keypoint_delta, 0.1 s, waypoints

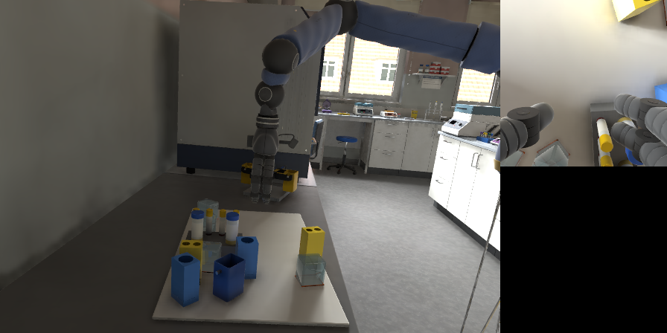R 52 292 927, 0 100 0, -10 0 -99, 57, tips 0 -41 176, 15 39 178, -15 39 178. Base. Camera 463, 2 24 97, 100 -7 0

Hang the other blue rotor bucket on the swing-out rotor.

R491501467488501495508500503t500500500i500500500m500500500 B500500500
